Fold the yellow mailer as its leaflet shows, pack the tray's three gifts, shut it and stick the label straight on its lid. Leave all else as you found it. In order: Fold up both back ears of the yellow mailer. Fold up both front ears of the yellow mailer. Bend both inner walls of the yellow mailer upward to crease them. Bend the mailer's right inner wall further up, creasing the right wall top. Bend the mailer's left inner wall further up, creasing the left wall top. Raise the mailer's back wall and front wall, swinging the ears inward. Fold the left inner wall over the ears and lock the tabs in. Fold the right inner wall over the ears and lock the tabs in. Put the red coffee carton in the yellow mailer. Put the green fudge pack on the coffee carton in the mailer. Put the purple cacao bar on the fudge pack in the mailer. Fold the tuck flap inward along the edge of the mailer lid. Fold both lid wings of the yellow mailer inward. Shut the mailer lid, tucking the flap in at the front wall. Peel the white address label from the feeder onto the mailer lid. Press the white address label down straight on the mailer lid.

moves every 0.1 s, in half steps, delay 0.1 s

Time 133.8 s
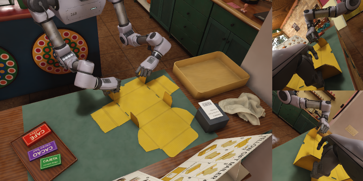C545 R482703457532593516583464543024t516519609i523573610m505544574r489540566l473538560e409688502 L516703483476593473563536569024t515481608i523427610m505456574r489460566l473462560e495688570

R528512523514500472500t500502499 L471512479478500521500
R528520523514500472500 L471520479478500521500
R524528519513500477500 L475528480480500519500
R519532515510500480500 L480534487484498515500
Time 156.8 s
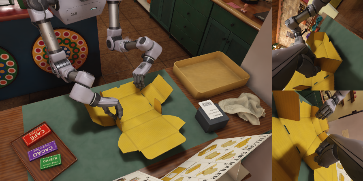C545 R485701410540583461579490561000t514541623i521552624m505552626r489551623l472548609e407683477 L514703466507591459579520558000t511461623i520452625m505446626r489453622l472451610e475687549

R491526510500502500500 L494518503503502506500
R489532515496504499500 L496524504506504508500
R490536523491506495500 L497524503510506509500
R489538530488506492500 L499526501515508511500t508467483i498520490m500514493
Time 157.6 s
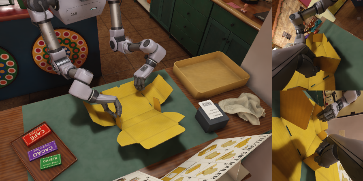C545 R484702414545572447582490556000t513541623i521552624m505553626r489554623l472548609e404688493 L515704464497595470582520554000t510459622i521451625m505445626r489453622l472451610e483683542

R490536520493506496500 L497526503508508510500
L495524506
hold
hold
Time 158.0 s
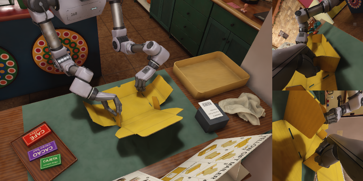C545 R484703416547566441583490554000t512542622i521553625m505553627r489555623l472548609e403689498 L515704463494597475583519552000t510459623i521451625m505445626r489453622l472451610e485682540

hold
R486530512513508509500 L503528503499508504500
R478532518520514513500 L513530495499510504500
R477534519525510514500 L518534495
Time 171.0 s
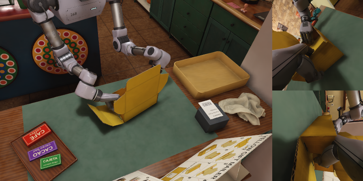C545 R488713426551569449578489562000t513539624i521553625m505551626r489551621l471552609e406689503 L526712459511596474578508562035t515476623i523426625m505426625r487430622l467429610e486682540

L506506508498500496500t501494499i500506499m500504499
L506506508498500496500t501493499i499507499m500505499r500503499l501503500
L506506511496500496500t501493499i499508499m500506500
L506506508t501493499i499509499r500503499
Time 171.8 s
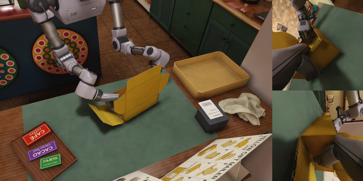C545 R488713427551569449578489562000t513539624i521553625m505551626r489551621l471552609e406689503 L528713460516594470578507562021t515468623i522431625m505431625r487433621l468436610e485683542

L502504507496498496500t502489497i499512497m500508498l500502500
L502506507494498495500t502487497i499513497m500508498r500502500
L500506508491500492500t502486496i499514497m500508498l500502500
Lt502485495i499515496m500509497r500503500l500502500
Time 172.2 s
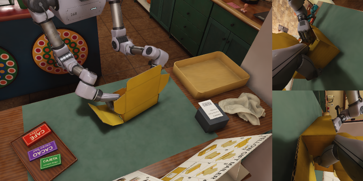C545 R489713427551569449578489562000t513539624i521553625m505551626r489551621l471552609e406689503 L529713461519592466578507562017t515466623i522433625m505434625r488434621l469437610e484684544

Lt502484494i499515496m500509497r500501500l501503500
Lt503482494i499514496m500509497r500502500
Lt503481493i499514496l500503499
Lt503480492m500507497r500502500l500504499
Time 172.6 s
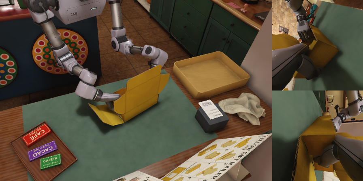C545 R489713427551569449578489562000t513539624i521553625m505551626r489551621l471552609e406689503 L529713461520591465578507562011t515464623i522438625m505438625r488436621l469439610e483685545

Lt502487496i499508498m500504499r500501500l500502500
L496504502t500498499i500501500m500500499r500499500l500500501
Lt500501500i500498500m500498500r500498500l500499500
Lt500501500i500497500r500498500l500499500
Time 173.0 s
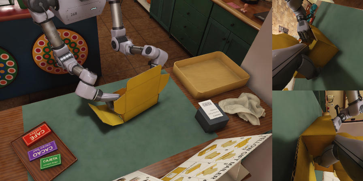C545 R489713427551569449578489562000t513539624i521553625m505551626r489551621l471552609e406689503 L529713461520591465578506562012t515465623i522439624m505437624r488436621l469439610e483684545

L496504502t500501500m500498500r500498500l500498500
Lt500501500i500497500
Lm500499500
Li500498501l500499500
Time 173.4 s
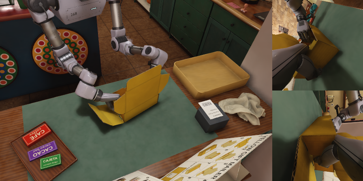C545 R489713427551569449578489562000t513539624i521553625m505551626r489551621l471552609e406689503 L529713461520591465578506562016t515467623i522436624m505435624r488434621l469437610e483684544

L497504503500500503500t500504501i500496501m500501501r500501501l501506499
L499504501507500507500m500503501r500503501l502508499
L500504503510500509500m500504501r500504500l501505499
L502506504509500508500t500502501m500505500r500505500l500501500
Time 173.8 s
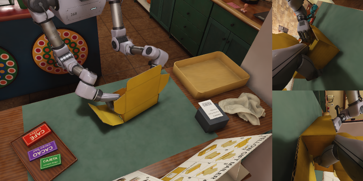C545 R488713427551569449578489562000t513539624i521554625m505552626r489551621l471552609e406689503 L529713460517593468578507562020t515470624i522433625m505437626r488437622l470441610e485684543

L503506506506500505500m500501500l500498500
Lt501489497i500505499m500503498
L500508506t503475491i499513497m500507497r500504499
L502508507500498500500t505466484i498519494m500510495r500506498
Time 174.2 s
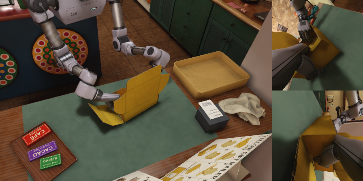C545 R488713427551569449578489562000t513539624i521554625m505552626r489551621l471552609e406689503 L529713461515594470578507562012t515465623i522437624m505439625r488439622l469439610e486683542

L499508507497498497500t504471486i499514495m500510495r501507497l500502499
L495506506490500493500t504473487i499509497m500510496r501507498l500505499
L495506506488500492500m500510496l500505499
Ll500504499
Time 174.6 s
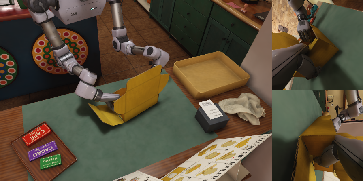C545 R488713427551569449578489562000t513539624i521553625m505552626r489551621l471552609e406689503 L529714461519592465578507562004t515461622i521443622m505442625r488441622l469440609e485684545

L496506504497498497500t505472486i499509497m500511495r501507497l500504499
hold
hold
R502528510500502500500t502508498i500496499m500497499r500499500 L500504503487500491500t504474488i499507498m500510495l500504499
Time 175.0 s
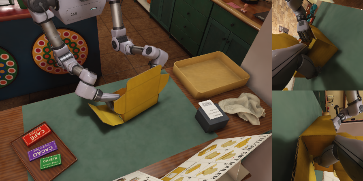C545 R488713427551569449578489562000t513539624i521553625m505552626r489551621l471552609e406689503 L529713461520591465578507562004t515461622i521443622m505442625r488441622l469440609e484685545

R506528511t500501500i500499500m500499500r500499500 L502506504475500480500t504479491i500504499m500509496l500503499
R499522513503500503500t500499500i500501500m500501500r500501500l500501500 L500508506469500477500t503482493i500502500m500508496l500503499
R488514510507500507500i500502500 L497512506471498479500t503484494i500500501m500507497r500505498l499502499
R480506501509498508500t501500499i500503500m500502499r500502500l500502500 L496518504475498480500t502485494i500499501m500506497l499502500
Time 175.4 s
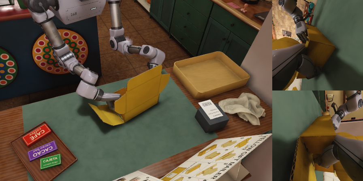C545 R489713427549571450578489561002t512537624i521554625m505552626r489551621l471552609e407688503 L530713461531581451579507561005t517463623i521442623m505443625r488442622l469441609e479687551

R478494494510498509500m500502500r500502500l500502500 L496526504479498481500t500485495i500504499m500505498r500503499l499500500
R483454489515498513500t500496500i500503500m500505500r500504500l499504500 L496530504482500484500t499486495i500504499
R490410491521498516500t501491500i501507499m500510500r499510500l498508500 L496532504484500485500i500503499m500505498l500501500
R494384489522496517500t502487500i501510500m500512500r499511500l497512500 L496532502488502486500t499487495
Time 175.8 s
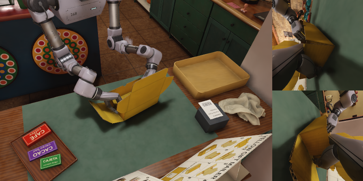C545 R486704426543580459578489561011t513533624i522559625m505558625r488557622l470557609e409687496 L531713461537577448578504562005t518462623i521442623m505442626r488441622l469440609e475688553

R485390489524496519500t502490501i501509500m500510500r499509500l498508500 L493532502491502486500
R472416486524498519500t501496501r499507500l498508500 L493530502491502486500t499488496
R457442479522498517500t500501500l499504500 L494530503491502486500l500501500
R432472465524496519500 Li500502500
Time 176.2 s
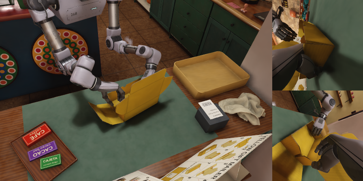C545 R479686422532591475579489561029t515524624i522568625m505568625r487568622l467569609e412682480 L531713461540577450578500562005t518462623i521442623m505442626r488441622l469441609e473687551

R413488450525496520500t500501500
R404502437521498516500 Ll500501500
R408508432513498506500
R412514428510498498500 L496526502493502493500
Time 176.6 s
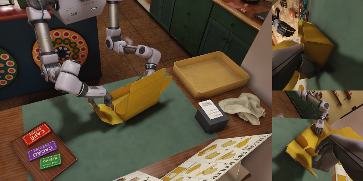C545 R463686411524596486578489561029t515525624i522568625m505568625r487569622l467569609e393677459 L530713461540577450579500562005t518463623i521443623m505442626r488442622l470441609e473687551

R422514431507500495500 L496520502498502496500
R447510454
L496520502496502496500
hold
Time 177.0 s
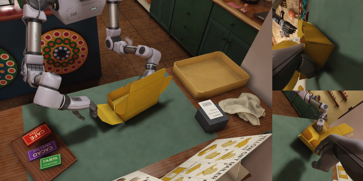C545 R452688401526596490578485561029t515525624i522568625m505568625r487569622l467569609e381671452 L530713460539577450579499561005t518463623i521443623m505442625r488442622l470442609e474687550

R499502504500500500500
hold
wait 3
R497502503
R497504506
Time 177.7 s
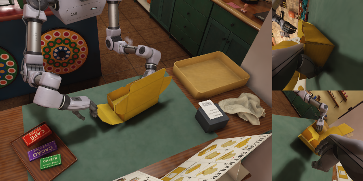C545 R452688401526596490578485561029t515525624i522568625m505568625r487569622l467569609e381672452 L530713460539577450579499561005t518463623i521443623m505442625r488442622l470442609e474687550

hold
hold
hold
R489546503508504488500t500498500i500503500m500503500r500503500l499503500
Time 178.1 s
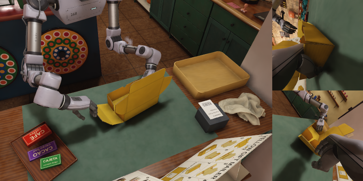C545 R452688402526596489578485561029t515525624i522568625m505568625r487569622l467569609e380672452 L530713460539577450579499561005t518463623i521443623m505442625r488442622l470442609e474687550

R483586506513506477500t500494500i501506500m500506500r499506500l499506500
R500590521515504478500t500491500i501509500m500509500r499509500l498509500
R530560533509502484500t501489500i501510500m500510500r499510500l498510500
R549532539508500488500t500489500i501511500m500511500r499511500l498510500
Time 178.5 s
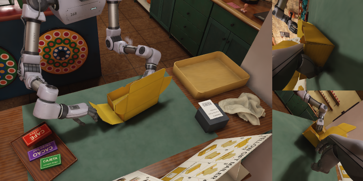C545 R456704406540592497576468556050t515514625i523579625m505579626r486580622l465581609e376675458 L530713460539577450579499561005t518463623i521443623m505442625r488442622l470442609e474687550

R550514540508500488500t500490500i501509500m500512499r499509500
R541490535512500484500m500511499
R537476531517500478500
R532474527519500476500i500501500r500501500
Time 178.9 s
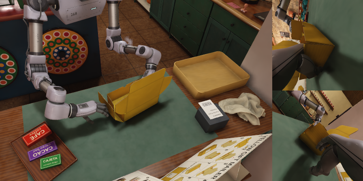C545 R464702413549587504572456553067t515507625i524586625m505590625r486587622l464585609e380678461 L530713460539577450579499561005t518463623i521443623m505442625r488442622l470442609e474687550

R534478528519500474500
R537488531519500474500
R540494534520500475500m500498501
R541498535515500481500i500502500m500496501
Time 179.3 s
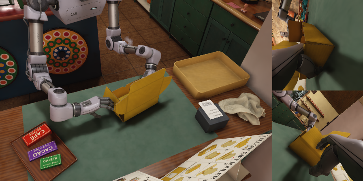C545 R473698419564575516562437546067t515506624i524585625m505591625r486587622l464585609e382679463 L530713460539577450579499561005t518463623i521443623m505442625r488442622l470442609e474687550

R538498532508500488500i500503500
R537498531m500498500
R537496531499500501500i500503500
R534500528495500509500
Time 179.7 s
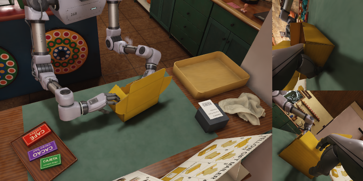C545 R481697425568571518559432544067t515506624i524587625m505588625r486587622l464585609e388682468 L530713460539577450579499561005t518463623i521443623m505442625r488442622l470442609e474687550

R531504525489500515500
R524508522488500516500
R518508519489500515500
R509508511493500510500
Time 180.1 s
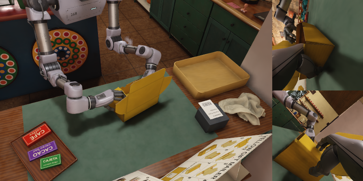C545 R486698429560579512566443549067t515506624i524589625m505588625r486587622l464585609e395684473 L530713460539577450579499561005t518463623i521443623m505442625r488442622l470442609e474687550

Ri500499500
hold
hold
R499508504495502506500t500501500i500498500m500498500r500498500l500498500
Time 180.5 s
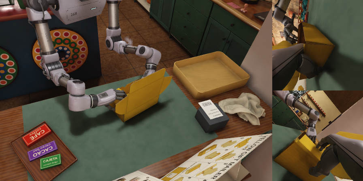C545 R487698429559580512566443549068t515506624i524589625m505588625r486587622l464585609e397684474 L530713460539577450579499561005t518463623i521443623m505442625r488442622l470442609e474687550

R499512504492502512500t500505500i499495500m500495500r500495500l501495500
R499516504492500512500m500495500l501495500
R497516500492500512500t500504500i500499500m500495500r500495500l501495500
R496520502492500515500t500504500m500499500r500495500l501495500
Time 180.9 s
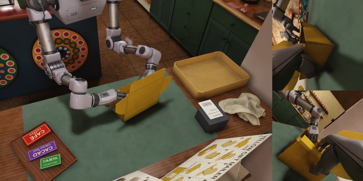C545 R486701429553584507570451552060t515510624i524587625m505583625r486582622l465579609e400684476 L530713460539577450579499561005t518463623i521443623m505442625r488442622l470442609e474687550

R496520502494498516500t500504500r500495500l501495500
R499524501488498519500t500504500r500495500l501495500
R499530501483500525500t500504500r500495500l501495500
R502532504480500528500t500504500r500495500l501495500
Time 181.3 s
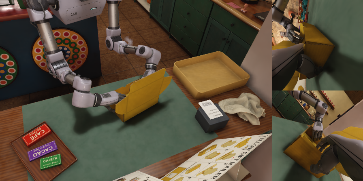C545 R486706429541591500576466556055t515515624i524587625m505583625r487576622l467573609e406684479 L530713460539577450579499561005t518463623i521443623m505442625r488442622l470442609e474687550

R499530504480500528500t500504500r500501500l501495500
R499526504479500526500t500504500l501495500
R499520501480502522500t500504500l501495500
R496512499485502513500t500504500m500501500l501495500
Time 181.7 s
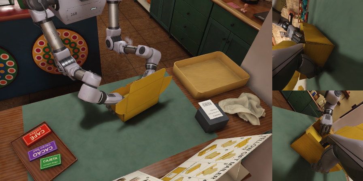C545 R486711429524596485580489559050t515521625i524587625m505583625r487577622l468566609e415683485 L530713460539577450579499561005t518463623i521443623m505442625r488442622l470442609e474687550

R494508497490500508500t500504500l500500499
R493506496494500503500t500504500l500501500
R493506496496500499500t500504500
R491506498497502497500t500504500
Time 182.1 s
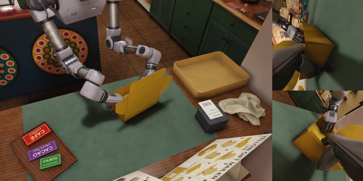C545 R485712428523595480580493559045t515526625i524587625m505584625r486578622l468568610e416683487 L530713460539577450579499561005t518463623i521443623m505442625r488442622l470442609e474687550

R491506498497502497500t500504500
R494504497497502497500t500504500l500499500
R493504496496500499500t500504500
R494504497496500499500t500503500l500499500
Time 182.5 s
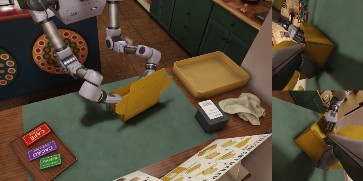C545 R484712427525594478580493559041t515530625i524587625m505584625r486578622l467569610e415684487 L530713460539577450579499561005t518463623i521443623m505442625r488442622l470442609e474687550

R494504497497502497500t500503500r500499500
R494504497497502497500t500503500r500499500l500499500
R494504497496502496500t500503500l500499500
R496504499494502495500t500503500r500499500l500499500
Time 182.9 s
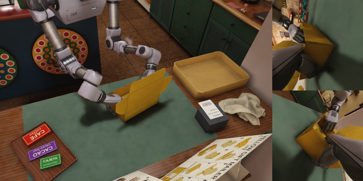C545 R484713427527593475580493560037t515534625i524587625m505584625r486579622l467571610e414684489 L530713460539577450579499561005t518463623i521443623m505442625r488442622l470442609e474687550

R494504500491502495500t500503500r500499500l500499500
R494502500493502496500t500503500l500500499
Rt500503500r500499500
Rt500499499i500499500r500499500l498508500
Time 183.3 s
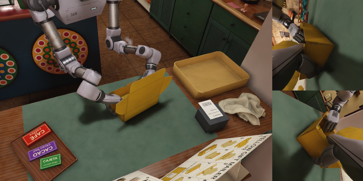C545 R484713426529591471580493559035t515536625i524587625m505585625r486581622l467572609e412685491 L530713460540577450579499561005t518463623i521443623m505442625r488442622l470442609e474687550

Rt501512495i499491500m500495499r500498499
Rt501514494l499504500
R503500506t500504500i500499500m500498500r500499500l501496500
R510498509t500497502i500505500m500501501r500501501l501494500
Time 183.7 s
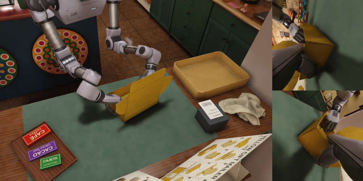C545 R484713426529591471580494559030t515539623i524583625m505584625r486580621l466577609e412685491 L530713460540577450579499561005t518463623i521443623m505442625r488442622l470442609e474687550

Rt501497502i501506500m500502501l501496500
Rt501500500m500502500r500502500l500499500
Ri500501500r500501500
Ri500499500 L496520504
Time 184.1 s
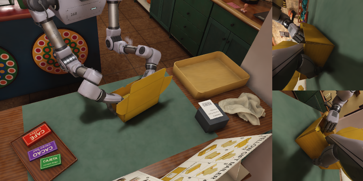C545 R485713427529591471580493559041t515532626i524588625m505587625r486582622l466574610e414685492 L530713461540577450579499561005t518463623i521443623m505443625r488442622l470442609e474687550

Rt500503499i500498500
R500504503503500500500i500498500r500497499l500498500
R499504501509498505500t500502499i500495500r500495499l501496500
R499504499512498508500i499495500r500500499l501496500
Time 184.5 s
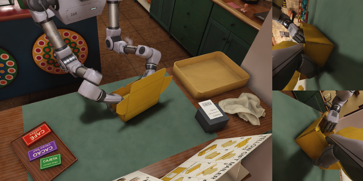C545 R485713427528592473580493559039t515532625i524585625m505587625r486581621l467572610e414685490 L530713461540577450579499561005t518463623i521443623m505443625r488442622l470442609e474687550

R497504497509500508500t500501499i500495500r500501500l501495500
R494504500506500505500t500500499i500495500l500501500
R494504500t500499500i500495500l500501500
R493504499t501502499i500499500m500499500l498508500
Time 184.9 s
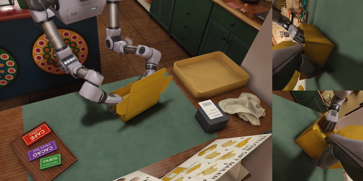C545 R485713427525594478580493559037t515532624i524581625m505587625r486582621l467572610e415684488 L530713461540577450579499561005t518463623i521443623m505443625r488442622l470442609e474687550

R493504499499500499500t502516494i499492499m500495499r500498500
R493504499496500496500t504529488i499484498m500491499r500496500
R492502500490502493500t504531485i498479497m500490499r500495500l499500500
R492502500488502492500i498479496r500494499
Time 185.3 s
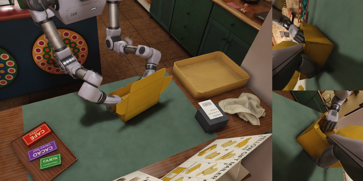C545 R484713426527593475580493559026t515540622i524580625m505582625r486580622l465578610e413685489 L530713461540577450579499561005t518463623i521443623m505443625r488442622l470442609e474687550

R494504503i498477495m500492498r500494499
Rt504527486i498478496r500494499l500499500
Rt504527486i498480496m500494499
hold
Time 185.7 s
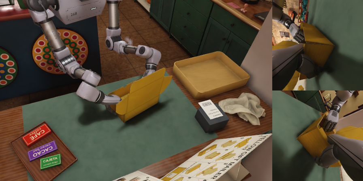C545 R484713426530591472580492559022t515541622i523578625m505578624r487576621l466577610e412685490 L530713461540577450579499561005t518463623i521443623m505443625r488442622l470442609e474687550

hold
R503498506t503526487i498480496l500499500
R507496507t501512496i499491499m500498500r500498500
R507496507497498500500t500501500i500501500m500501500r500501500l500501500
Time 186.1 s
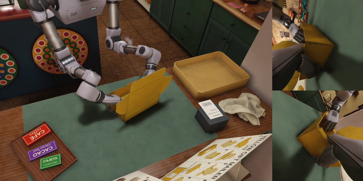C545 R484713426529591472580492559022t515540623i523577625m505578625r487575621l466576610e412685490 L531713461540577450579499561005t518463623i521443623m505443625r488443622l470442609e474687550

Rt500501499
Rt501501499i500502500m500502500r500502500l500502500
Rl500501500
Rl500499500
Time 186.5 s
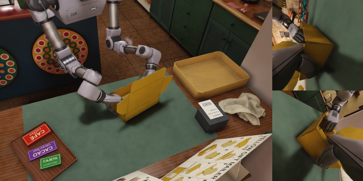C545 R485713426530591471580493560030t516536624i523580625m505580625r487577621l465578610e413685491 L531713461540577450579499561005t518463623i521443623m505443625r488443622l470442609e474687550

R497502503501500501500t500503499i500496500m500499500r500498501l500499500
R497502500507500507500t501517494i499489499m500494500l501497500
R499500499512500508500t503529486i499482497m500491498r500498500
R497500497510500507500t504531483i499482496m500491498
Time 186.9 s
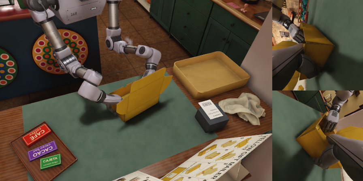C545 R485713426527593475580493559023t515539623i523576625m505577625r487576622l466575610e414684488 L531713461540577450579499561005t518463623i521443623m505443625r488443622l470442609e474687550

R497502500507498504500t505530484i499482496m500491498r500498500l500499500
R496502502t505528485i499482496r500498500l500498500
Ri499482496r500498500
R497502503497500500500t504527486m500494499r500497500l501498500
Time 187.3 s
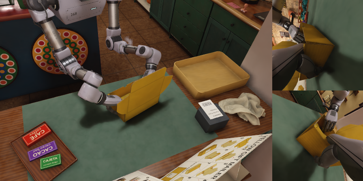C545 R484713426525594478580492560013t515543621i523571624m505571624r487573622l466574610e414684486 L531713461540577450579499561005t518463623i521443623m505443625r488443621l470442609e474687551

R499504504496500499500
R497504506494502497500t504527486i499486497m500495499r500498500l500498500
R499502507493502496500
R499502507491500495500t505527485i499485496m500494498r500498500l501498500
